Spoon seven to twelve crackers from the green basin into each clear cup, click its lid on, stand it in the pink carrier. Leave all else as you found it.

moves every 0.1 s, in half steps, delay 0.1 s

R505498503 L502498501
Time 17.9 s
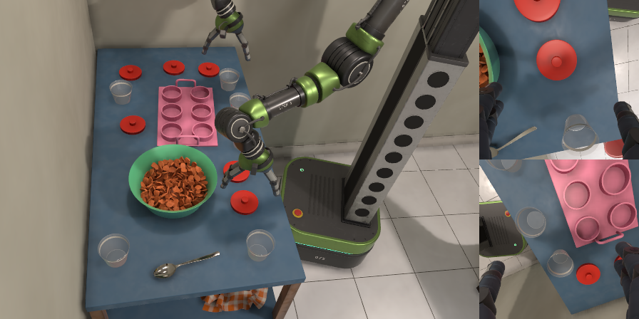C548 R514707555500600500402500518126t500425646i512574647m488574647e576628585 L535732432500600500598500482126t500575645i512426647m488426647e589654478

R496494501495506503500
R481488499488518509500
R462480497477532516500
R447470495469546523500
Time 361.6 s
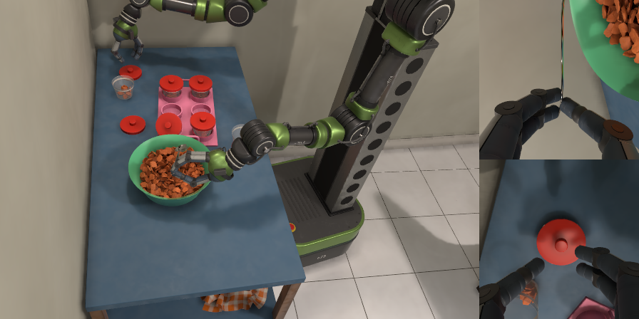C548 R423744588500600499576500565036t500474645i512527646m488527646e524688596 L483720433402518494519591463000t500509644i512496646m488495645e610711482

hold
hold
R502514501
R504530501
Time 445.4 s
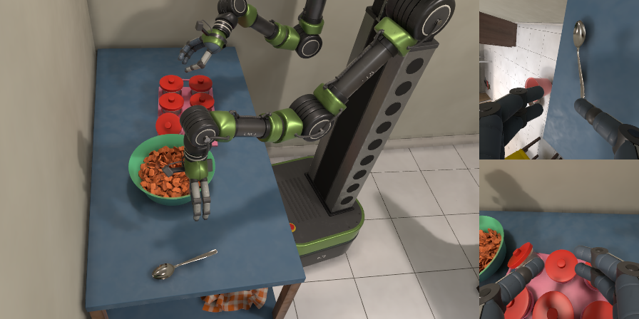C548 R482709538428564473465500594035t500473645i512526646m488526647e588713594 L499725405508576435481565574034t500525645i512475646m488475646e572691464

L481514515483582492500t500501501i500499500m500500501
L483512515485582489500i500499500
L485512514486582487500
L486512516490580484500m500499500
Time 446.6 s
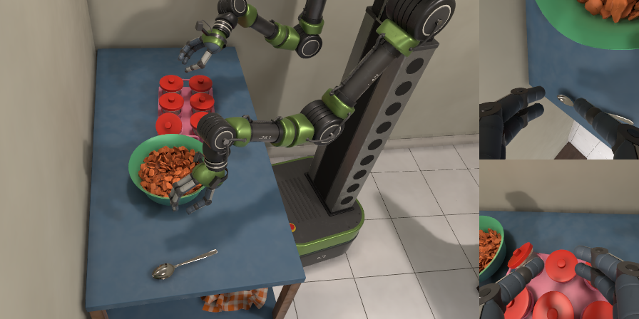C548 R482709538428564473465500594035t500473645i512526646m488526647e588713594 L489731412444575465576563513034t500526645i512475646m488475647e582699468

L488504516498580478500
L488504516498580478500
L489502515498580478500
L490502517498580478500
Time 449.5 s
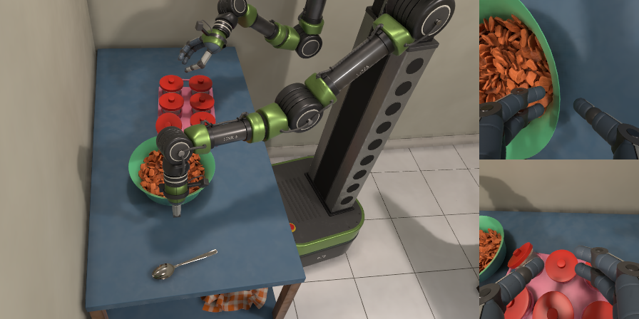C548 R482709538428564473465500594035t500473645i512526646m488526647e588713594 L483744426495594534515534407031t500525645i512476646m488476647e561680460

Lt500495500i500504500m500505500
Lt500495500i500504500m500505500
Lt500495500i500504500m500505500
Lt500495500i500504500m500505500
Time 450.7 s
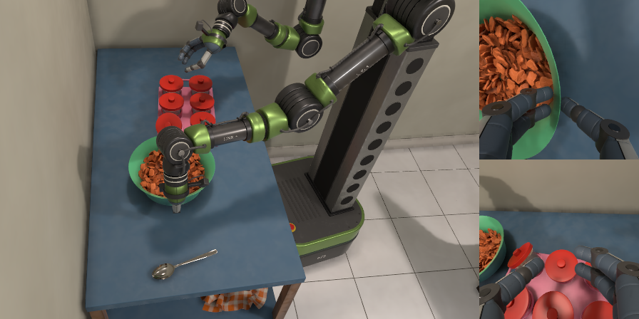C548 R482709538428564473465500594035t500473645i512526646m488526647e588713594 L483744426495594534515534407006t500507645i512484647m488483647e561680460

Lt500491495i500511497m500509497
Lt500487493i500514495m500512496
Li500511495
L504498499i500511496m500509497
L504498491m500509497
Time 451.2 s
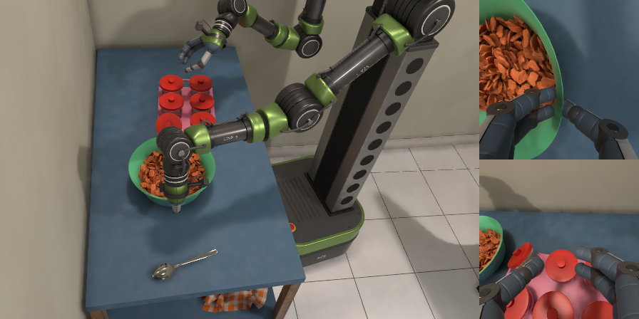C548 R482709538428564473465500594035t500473645i512526646m488526647e588713594 L483744426495594534515534407000t500504643i512489646m488488645e562680460

L505498480
L507498471
L508498467
L508498467
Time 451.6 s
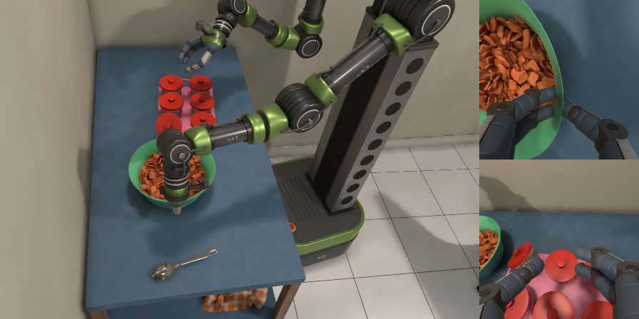C548 R482709538428564473465500594035t500473645i512526646m488526647e588713594 L483744424495594534515534407000t500504643i512489646m488488645e561679459

L508498467
L508498467
L507498469t500492496i500508496m500507497
L505498478t500497499i500503499m500502499
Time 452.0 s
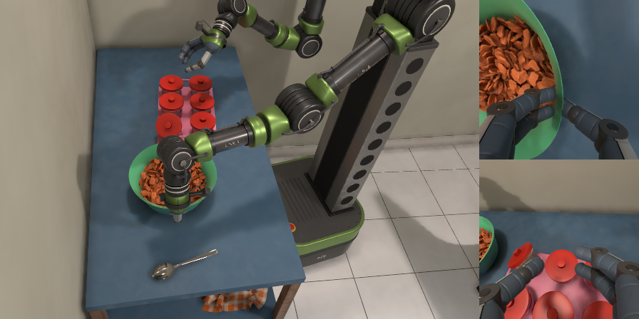C548 R482709538428564473465500594035t500473645i512526646m488526647e588713594 L484744418495594534515534407000t500504643i512489646m488488646e561677456

Lt500501500i500499500m500499500
Lt500502500i500498500m500498500
Lt500504500i500497500m500497500
Lt500504500i500496500m500496500
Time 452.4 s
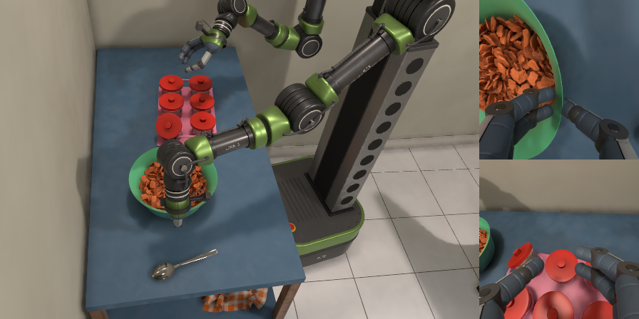C548 R482709538428564473465500594035t500473645i512526646m488526647e588713594 L485744415495594534515534407002t500505643i512487646m488486646e560675454

Lt500516501i500489500m500489500
Lt500515502i500491500m500491501
Lt500513502i500494500m500495501
hold
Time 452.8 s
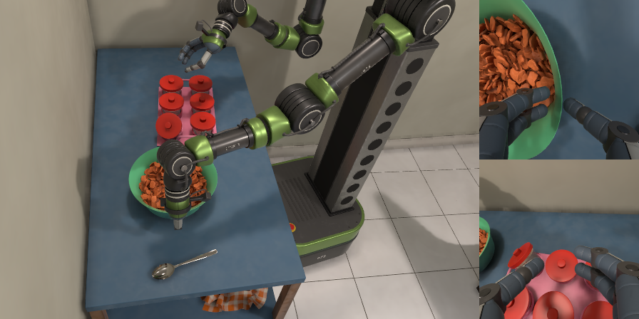C548 R482709538428564473465500594035t500473645i512526646m488526647e588713594 L485744415495594534515534407022t500517644i512479646m488478646e560676454

Lt500503500
Lt500502500
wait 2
R496498516 L502472493
R490498532 L503448489t500505500i500495500m500496500
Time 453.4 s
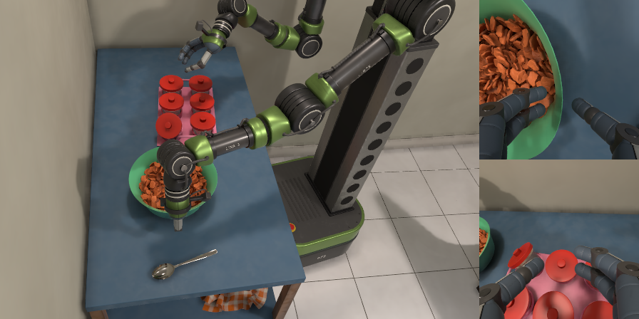C548 R482709538428564473465500594035t500473645i512526646m488526647e588713594 L485744415495594534515534407030t500524645i512477646m488477647e560676454

R483498552 L496420501502512506500m500495500
R479498561 L487412528504526509500
R481500561 L471424578512544515500
R484498550 L460448624517556518500
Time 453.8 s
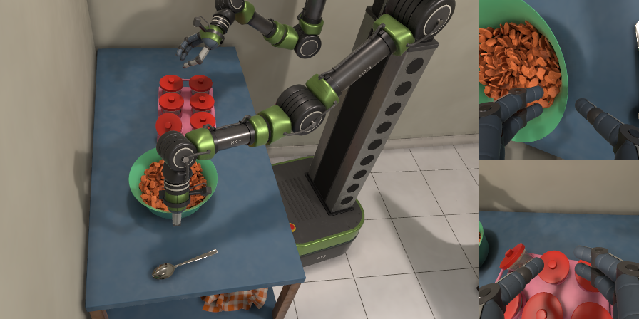C548 R479709544428564473465501594035t500473645i512526646m488526647e587713594 L484734415495594535509535407038t500528645i512473646m488473647e561677454

R492500531 L454472657520562520500
L455486669520562520500
L458494672522560519500
L462498673522558519500
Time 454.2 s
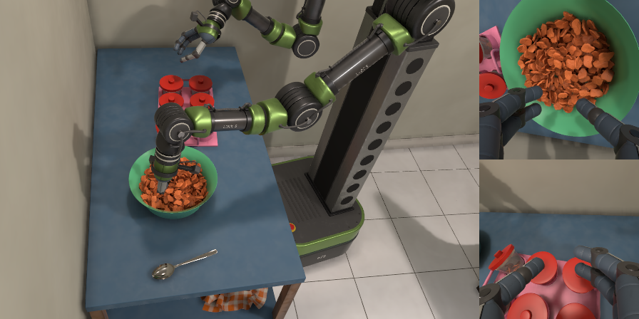C548 R477709551428564473465501594035t500473645i512526646m488526647e586713594 L476727438498589545474543413040t500529645i512472646m488472647e561680462

L467506674522556519500
L473512672522554519500
L478524663521548515500
L486534646520540511500
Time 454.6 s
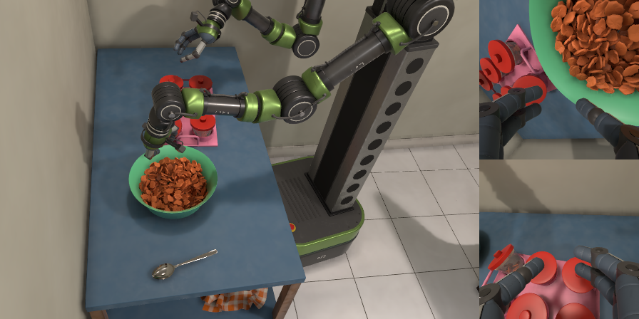C548 R477709551428564473465500594035t500473645i512526646m488526647e586713594 L470728467506584554443547433040t500529645i512472646m488472647e559683472

L495538615516530506500
L501532582514520505500
R502498499 L502520547
hold
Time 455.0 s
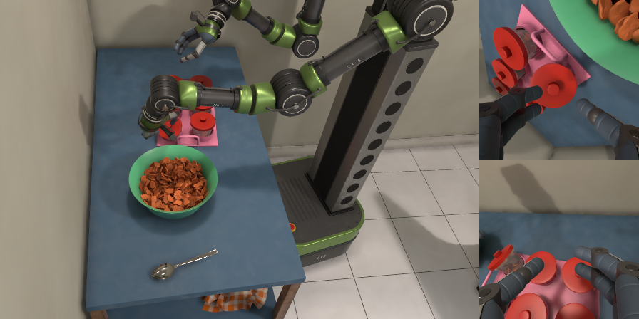C548 R477709551428564473465500594035t500473645i512526646m488526647e586713594 L467733489513579560429550451040t500529645i512472646m488472647e558683479

hold
hold
hold
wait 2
L503500497
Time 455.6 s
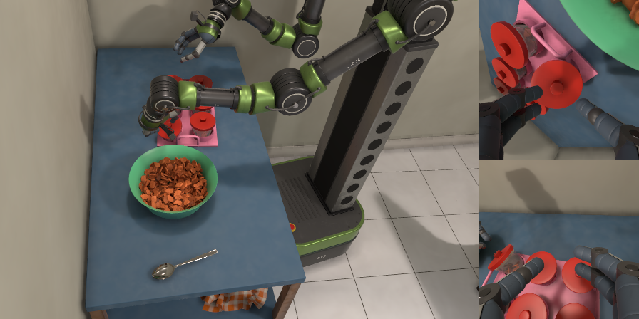C548 R477709551428564473465500594035t500473645i512526646m488526647e586713594 L467735492514578562427550453040t500529645i512472646m488472647e558683480

hold
hold
hold
L504512509501500498500
L507524519
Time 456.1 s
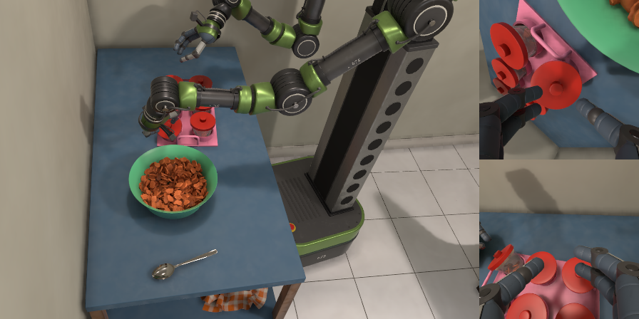C548 R477709551428564473465500594035t500473645i512526646m488526647e586713594 L467735491514578562427550453040t500529645i512472646m488472647e558683479

L507536527501502496500
L508540529
L507536525501502498500
L507526521
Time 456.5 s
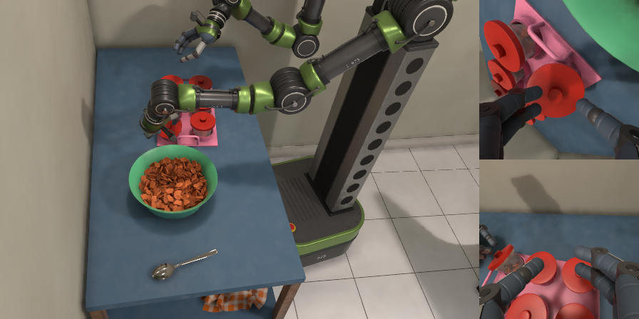C548 R477709551428564473465500594035t500473645i512526646m488526647e586713594 L468740495516577562428552454040t500529645i512472646m488472647e558683481

L505514513
hold
hold
Lt500496500i500504500m500505500
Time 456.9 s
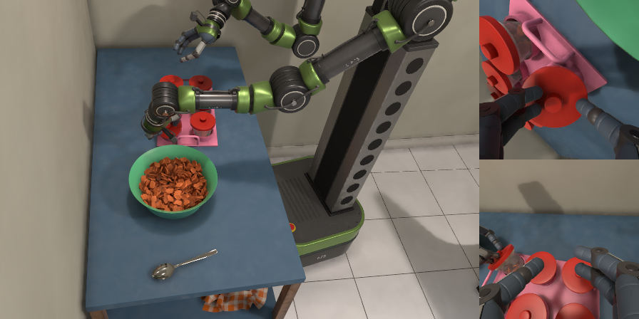C548 R477709551428564473465500594035t500473645i512526646m488526647e586713594 L469744498516576562428553454040t500529645i512472646m488472647e558683482

Li500505500
Lt500496500m500505500
Lt500496500i500505500m500505500
Lt500496500i500505500m500505500
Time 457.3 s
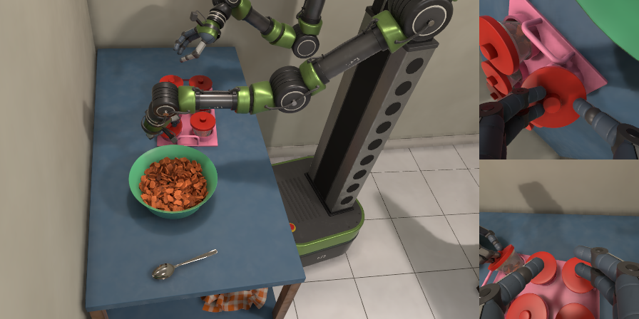C548 R477709551428564473465500594035t500473645i512526646m488526647e586713594 L469744498516576562428553454031t500525645i512477646m488476647e558683482

Lt500496500m500505500
Lt500496500i500505500m500506500
Lt500496500i500504500m500501500
Lt500496500i500504500
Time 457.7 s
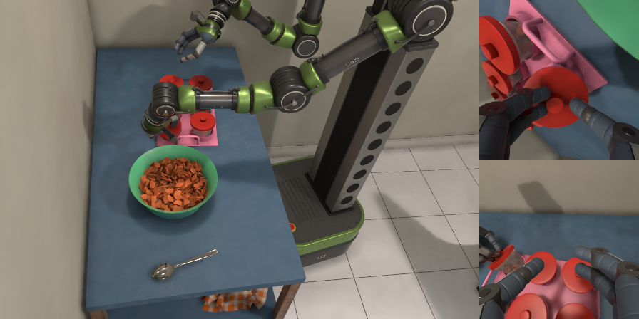C548 R477709551428564473465500594035t500473645i512526646m488526647e586713594 L469744498516576563428553454022t500520645i512482646m488480647e558683482

Lt500496500i500505500
Lt500496500
Lt500496500i500505500
Lt500496500i500499500
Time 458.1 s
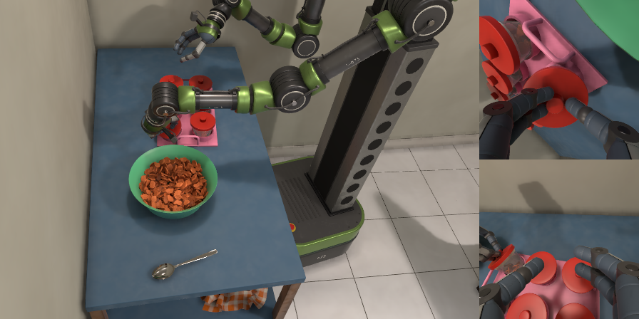C548 R477709551428564473465500594035t500473645i512526646m488526647e586713594 L469744498516576563428553454016t500516645i512486647m488480647e558683482

Lt500496500
Lt500496498i500505498m500505498
Lt500485493i500515494m500515495
Lt500476486i500524489m500524490
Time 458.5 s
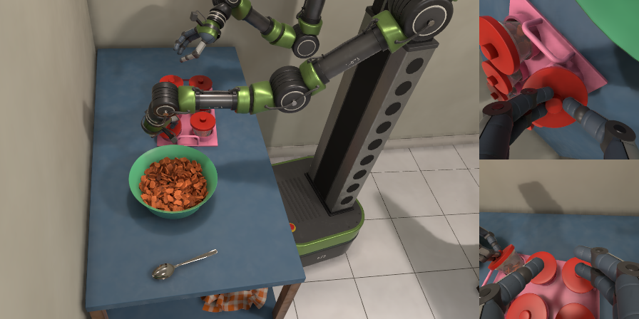C548 R477709551428564473465500594035t500473645i512526646m488526647e586713594 L469744498516576562428553454013t500513645i512486646m488480646e558683482

Lt500473484i500523489m500525490
Li500519491m500525489
Li500515493m500526489
Lt500481490m500527489
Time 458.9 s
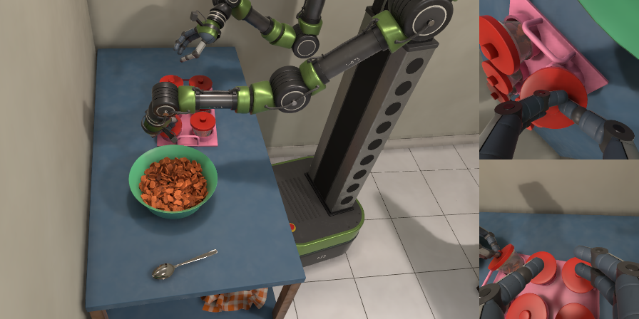C548 R477709551428564473465500594035t500473645i512526646m488526647e586713594 L469744498517576563428553454000t500508642i512502640m488479647e558683482

Lt500487494i500502500m500523492
Li500501500
hold
hold
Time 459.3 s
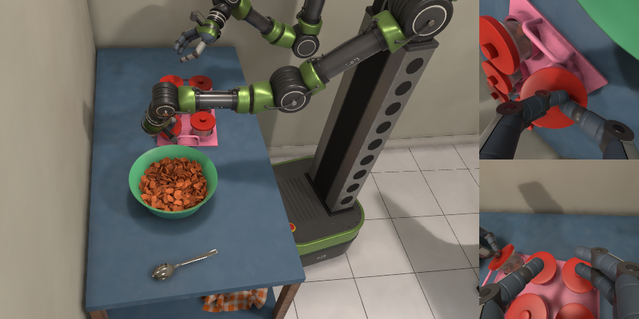C548 R477709551428564473465500594035t500473645i512526646m488526647e586713594 L469744498516576563428553454001t500509643i512502641m488479647e558683482

hold
hold
L503490505490500503500
L504480509481500505500
L506474515469500508500i500502499m500524491
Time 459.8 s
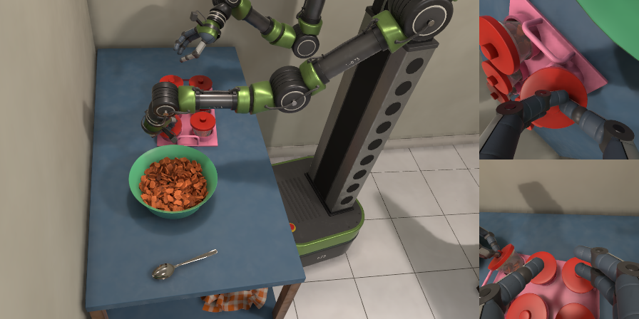C548 R477709551428564473465500594035t500473645i512526646m488526647e586713594 L469743498516578561428551453001t500509643i512502641m488479647e559684483

L509472518465500507500
L512476522461500508500
L510476522461500508500t500485493i500504499m500525490
L510480524459500511500t500486493i500502499m500524490
